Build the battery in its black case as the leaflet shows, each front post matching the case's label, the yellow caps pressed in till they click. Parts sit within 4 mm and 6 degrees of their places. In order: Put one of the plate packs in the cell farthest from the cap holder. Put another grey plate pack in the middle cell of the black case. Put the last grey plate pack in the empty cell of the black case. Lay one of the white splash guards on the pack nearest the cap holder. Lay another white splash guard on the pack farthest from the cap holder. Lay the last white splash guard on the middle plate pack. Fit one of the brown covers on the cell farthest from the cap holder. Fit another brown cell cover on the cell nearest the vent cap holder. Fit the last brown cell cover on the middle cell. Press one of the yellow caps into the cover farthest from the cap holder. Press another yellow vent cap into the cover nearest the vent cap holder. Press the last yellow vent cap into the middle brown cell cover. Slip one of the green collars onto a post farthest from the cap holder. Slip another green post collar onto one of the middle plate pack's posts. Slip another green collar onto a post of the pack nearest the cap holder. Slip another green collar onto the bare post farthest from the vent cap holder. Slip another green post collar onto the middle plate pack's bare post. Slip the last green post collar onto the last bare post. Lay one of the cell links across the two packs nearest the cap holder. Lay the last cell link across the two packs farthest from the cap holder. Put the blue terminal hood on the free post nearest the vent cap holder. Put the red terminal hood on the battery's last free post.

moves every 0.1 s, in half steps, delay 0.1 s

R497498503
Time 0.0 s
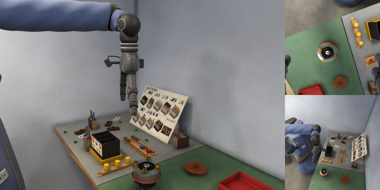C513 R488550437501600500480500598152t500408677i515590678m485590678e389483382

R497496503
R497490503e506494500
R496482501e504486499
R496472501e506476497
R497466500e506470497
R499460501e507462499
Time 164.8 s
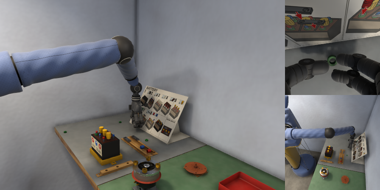C513 R490632587501600500539500408007t500483659i515515661m485509659e473505485

hold
hold
hold
R493492487
R485486473
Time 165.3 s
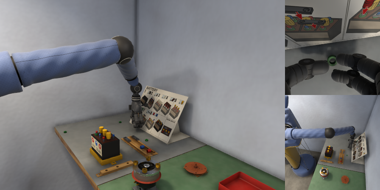C513 R490632587501600500539500408007t500483659i515515661m485509659e473505485

R472474449
R461464429
R453456409e538458418
R449452399500498503500
R446450396
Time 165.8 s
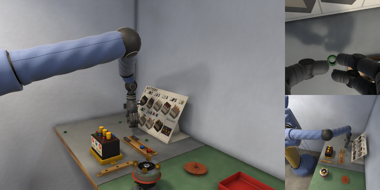C513 R482625570501600501539500408007t500483659i515515661m485509659e481497470

R445452397
R443452396
R445450395e519468417
R445450395e515468418
R445450395e514472417
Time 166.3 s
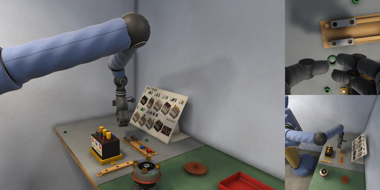C513 R468612543501600502539501408007t500483659i515515661m485509659e489487445

R446452393496498501500e512478415
R448454395e511480414
R446458396e510482412
R445462395e508488414
R446476399e508498419
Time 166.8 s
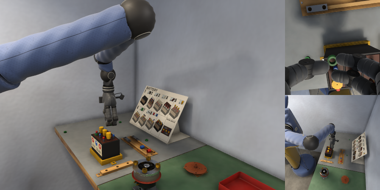C513 R455601516501600501540501408007t500483659i515515661m485509659e492480422

R450492409499498501500e508508431
R463510430t500503499i500494497e508514451
R474522453
R486524477
R493518493
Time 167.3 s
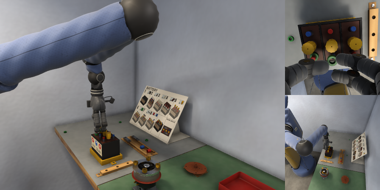C513 R446603497501600501541501409007t500483659i515515661m485509659e493481407

hold
R497500500
hold
hold
R497498500
R496500501
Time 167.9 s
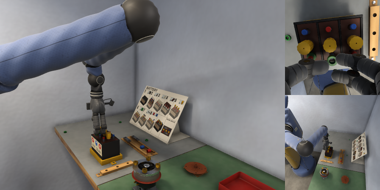C513 R446605497500600501541500409007t500483659i515515661m485509659e494483407

R496504501
R497508500
R500506500
hold
R499498501
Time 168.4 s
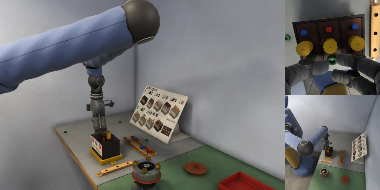C513 R446606497500600500541500409007t500483660i515515661m485509659e494484408

R499498501
R499500501
R497502500
R496504499
R496506499
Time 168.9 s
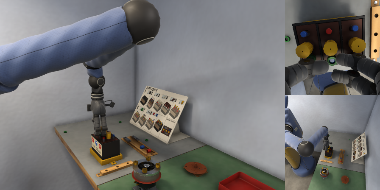C513 R446607498500600501541500409007t500483660i515515661m485509659e494484408

hold
R497500500
hold
hold
Rt500502499i500497498
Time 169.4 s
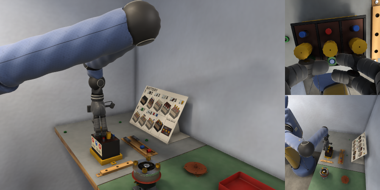C513 R446608497500600501541500409007t500483660i515515661m485509659e494485408

Rt500500499i500499500
Rt500498500i500502500m500502500
Rt500497500i500503500m500503500
Rt500496500i500505500m500506500
Rt500489500i500512500m500515501
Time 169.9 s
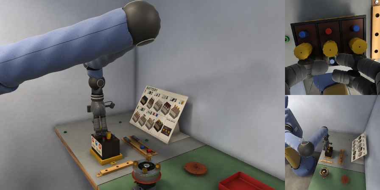C513 R446608497500600501541500409010t500481659i515516661m485510659e494485408

Rt500491500i500510499m500515501
Rt500493501
Ri500504499
Rt500497501
Rt500498500
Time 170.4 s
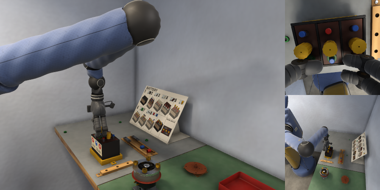C513 R446608497500600501541501409032t500472659i515527660m485526660e494485408

Rt500498499i500500501
hold
hold
R497494500
R496488499
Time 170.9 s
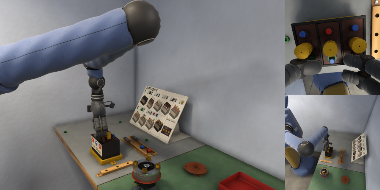C513 R446608497500600501541500409034t500470658i515527660m485527660e494485408

R497474508t500501501
R500460525
R504456555e487472538
R506464586i500500499e484472569
R508480612e483482592
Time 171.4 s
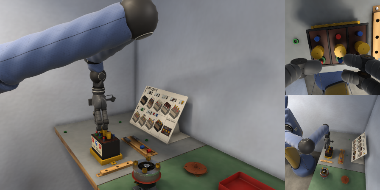C513 R447600505500600501541500409033t500471659i515527661m485527660e493481411

R508500623e483498606
R510516627e482510610
R511528626501502499500e482520610
R510534625e479526610
R510536625e475528609
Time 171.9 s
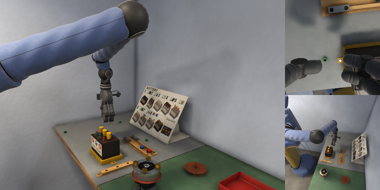C513 R450603537500600499540499408033t500471659i515527660m485527660e487479440

R510536625e470534607
R511536626e466536606
R511536626e460538606
R511538626e455542605
R510538625e449546605
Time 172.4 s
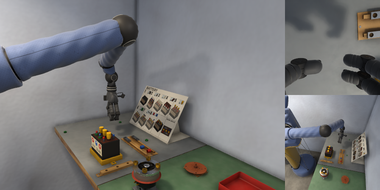C513 R453613570499600499540499408033t500471659i515527660m485527660e478486469

R511538626e443548605
R510536627
R511536626
R510536622
R510534613503502497500
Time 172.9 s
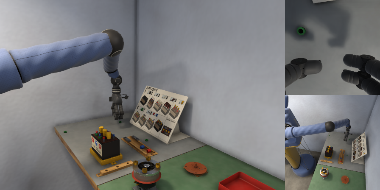C513 R456624603499600499540499408033t500471659i515527660m485527660e461498497

R507526593
R505516562
R504506533
R503500511
hold
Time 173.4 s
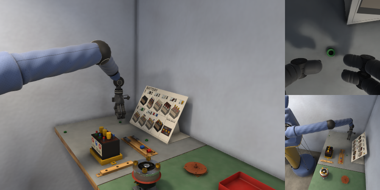C513 R458629621500600499539500408033t500471659i515527660m485527660e445509515

hold
R497510500t500504500i500496500m500496500
R499522501t500505500i500495500m500495500
R499532501m500495500
R499532501t500503500i500495500m500495500
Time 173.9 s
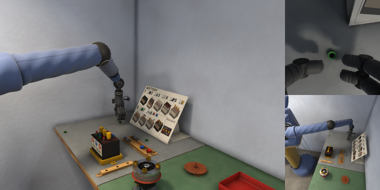C513 R458632622500600500540500408026t500475659i515524660m485523660e444511516

R497526500t500503500i500495500m500495500
R496518499m500495500
R497508500t500503500i500495501m500495500
Rt500504500i500495501m500495500
Rt500504500i500495500m500495500
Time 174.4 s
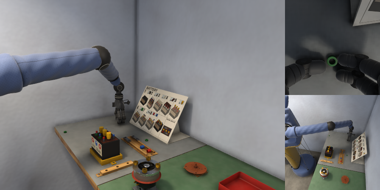C513 R458638622500600500539500408015t500479659i515517660m485516660e444516517

R497496497t500504500i500494500m500495500
Rt500504500i500494500m500495500
Rt500500499i500499499m500495500
Rt500502498i500498498m500500499
Rt500503497i500496497m500500499
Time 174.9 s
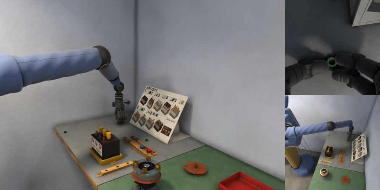C513 R458638622500600500539500408008t500481659i515514661m485509660e444516517

Rt500504498m500500499
R497494500i500495498m500499499
R497486500
R496478499
R497472497
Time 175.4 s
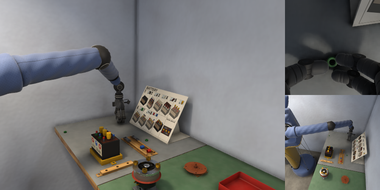C513 R458637622500600500539500408007t500482659i515514661m485509659e444515517

R497472497
R499482499
hold
hold
hold
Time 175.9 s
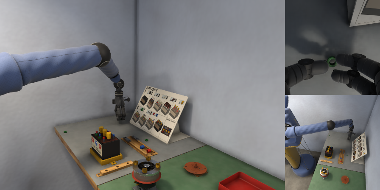C513 R458633622500600500539500408007t500482659i515514661m485509659e444512516

R496492484
R495486466
R495478438
R494472414
R494466394
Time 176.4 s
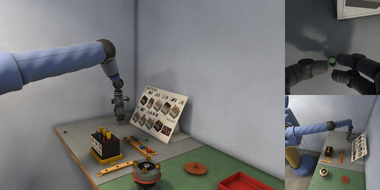C513 R458630613501600500539500408007t500482659i515514661m485509659e451508510

R493462384e575452408
R492460377499498501500
R490460375
R492460377
R492462380
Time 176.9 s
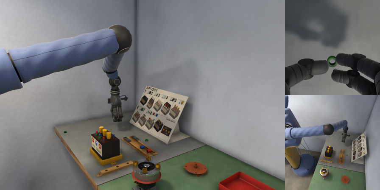C513 R456620583501600502540501408007t500482659i515514661m485509659e471494484

R493462378
R493460378e541468402
R492460377
R490460378
R490462378
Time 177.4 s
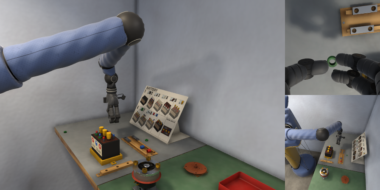C513 R455610548501600502540501408007t500482659i515514661m485509659e486484450

R493462378
R493462378e523482391
R492462377e517482388
R490466378e516492387
R492474377e516504381
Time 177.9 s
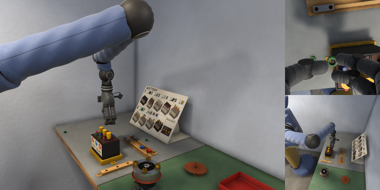C513 R454602520501600502540501409007t500482659i515514661m485509659e491480426

R492486377497498503500e511512386
R493498384i500494497
R493514407
R494524433
R496524462
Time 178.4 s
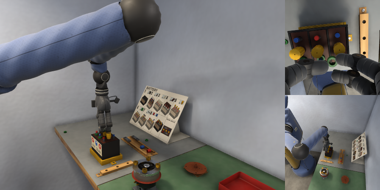C513 R453601492500600502541501409007t500482659i515514661m485509659e494483398

R496516484
hold
R496500499499500499500
hold
hold
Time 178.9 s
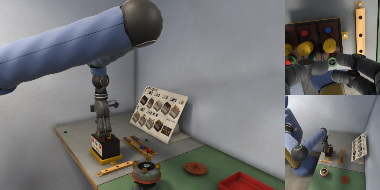C513 R452605488500600500541500409007t500482659i515514661m485509659e495486394

R499500501
R500502503
R499506501
R497506500
R499504501
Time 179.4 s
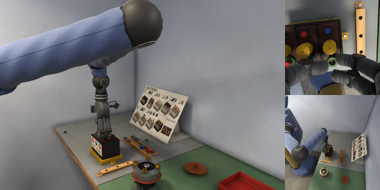C513 R453606488500600500541500409007t500482659i515514661m485509659e495486395

R500502500
R500500500
R500500500
R499502501
R497504500
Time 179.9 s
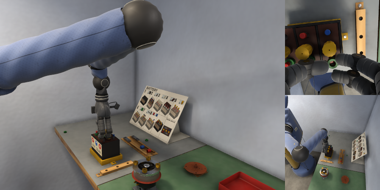C513 R453607488500600500541500409007t500482659i515514661m485509659e495487395

R497506500e500502497
R496508499
hold
hold
R497502500
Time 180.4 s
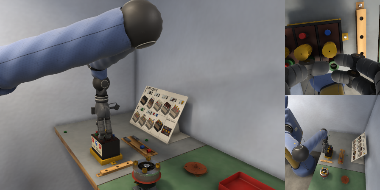C513 R453608488501600500541500409005t500484657i515512660m485509659e495487395

hold
hold
R497498500
R497496500
R497494500
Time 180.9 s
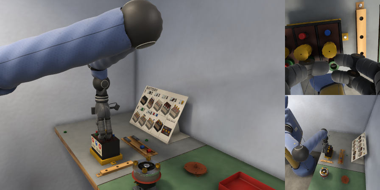C513 R453608489500600500541500409005t500483658i515512660m485509659e495487395

R497492500
R496488499
R494486500t500502500i500496498m500498499
R496484501m500499500
R499486501i500499500
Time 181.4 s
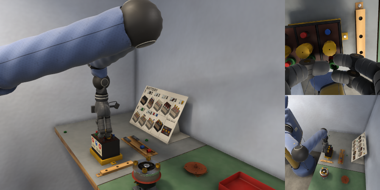C513 R453605489500600500541500409001t500485658i515509658m485508658e494486395

R497490500t500502500i500500501
Ri500500501m500499501
R497496500t500502499i500499500
Rt500502499i500498500m500498500
hold
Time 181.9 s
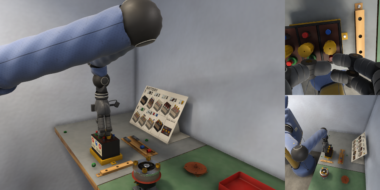C513 R453604489500600500541500409000t500487658i515509659m485508659e494485395

Ri500498500
Rt500501500m500498500
Rt500501500
Rt500501500i500499500
Rt500501500i500498500
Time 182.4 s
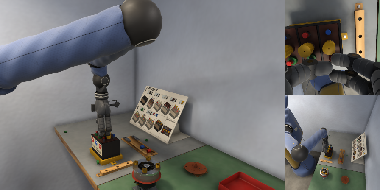C513 R453604489500600500541500409000t500489657i515507659m485505659e494485395

Rt500501500m500499500
Rt500501500
Rt500501500
Rt500501500m500499500
R497496500500502500500t500500501i500500499m500501500
R496490499500506500500t500493502i500508501m500509501
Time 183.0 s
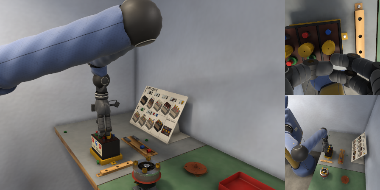C513 R453604489500600500541500409000t500490657i515506659m485505659e494485395

R494484497500518500500t500485503i500516501m500516501
R493480496500538500500t500483501i500520501m500521501
R492482491500558500500
R490484490499576499500m500509500e500498483
R487488487499588499500e499498487
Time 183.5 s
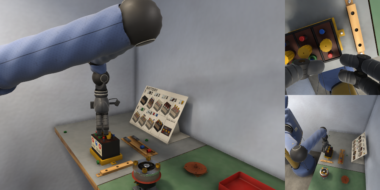C513 R453601488500600501516501401028t500473659i515524660m485524660e494485392

R487488487499592499500e500502486
R487490487500592500500e500508480
R490494487500592500500e500508483
R489500486499592499500e503514489
R487506487499592499500e504514490
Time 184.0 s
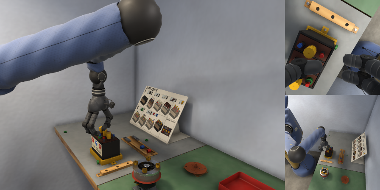C513 R450599484500600501439501420033t500471659i515527660m485527660e494485390

R486516489500592500500e504518490
R489526489500592500500e506522492
R489536486500592500500e507530493
R489542486499592499500e510532496
R489550486499592499500e511538500
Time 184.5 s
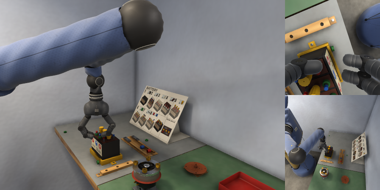C513 R448605481500600500400500491033t500471659i515527660m485527660e495489389

R487560487500594500500e511542500
R487566487500590500500e511544503
R489568489500582500500e511544503
R490560490501568499500e508540503
R493542493501548499500
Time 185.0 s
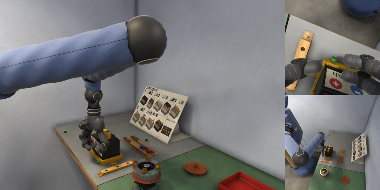C513 R446621478500600500425500566033t500471659i515527660m485527660e498498392

R494520494500528500500
R496506499500512500500
R497498500
hold
hold
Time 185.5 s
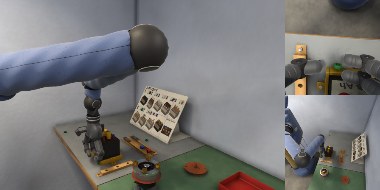C513 R445628477500600500443500582033t500471659i515527660m485527660e499502393

hold
hold
R499496499
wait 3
R503510492
R510524485
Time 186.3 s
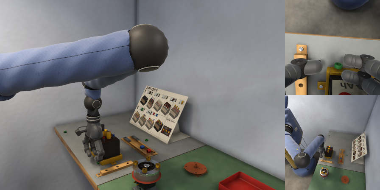C513 R445627477500600500443500582033t500471659i515527660m485527660e499502392

R511528486
R507522496
R501516501
R497510503
hold
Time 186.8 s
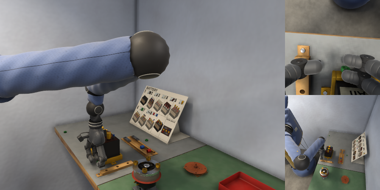C513 R448634475500600500443500582033t500471659i515527660m485527660e499506390

R497500500
R496498499
R494498497
R492498497
R490496496
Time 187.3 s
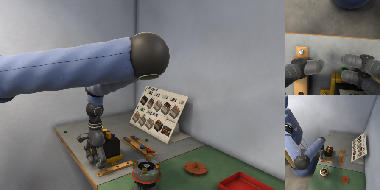C513 R448634474500600500443500582033t500471659i515527660m485527660e499507390

R490496496
R490496496
R489496497
R489496497
R490496496e499498496
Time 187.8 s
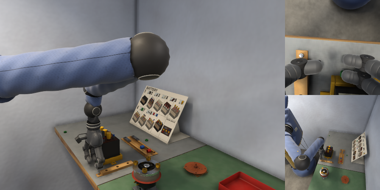C513 R446634474500600500443500582033t500471659i515527660m485527660e499507391

R490496496
R490492496
R492490497
R491488506500496500500
R491486514500494500500
